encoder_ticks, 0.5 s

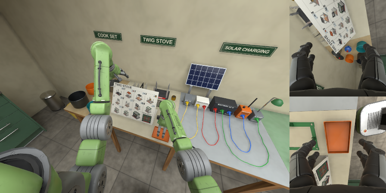R joints -18 8 65 21 37 -113 -115, 562 -39 94, 1 0 -100, -99 17 -1, 111, tips 18 -65 147, 18 63 147, -18 63 147, -18 -63 147. L joints 10 21 77 41 58 -146 10, 641 296 429, 45 8 -89, -71 64 -30, 126, tips 18 74 147, 18 -74 147, -18 -74 147, -18 74 147. Torso joints 821. Base. Camera 118 17 814, 73 13 -68, 18 -98 0
1840,2136,2788,2283,2471,759,741,111,18,-65,147,18,63,147,-18,63,147,-18,-63,147,2162,2289,2919,2516,2712,392,2159,126,18,74,147,18,-74,147,-18,-74,147,-18,74,147,821,0,0,2048

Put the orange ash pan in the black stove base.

1838,2156,2740,2279,2448,795,724,109,18,-63,147,18,63,147,-18,63,147,-18,-63,147,2163,2290,2918,2515,2713,392,2159,126,18,74,147,18,-74,147,-18,-74,147,-18,74,147,821,0,0,2048
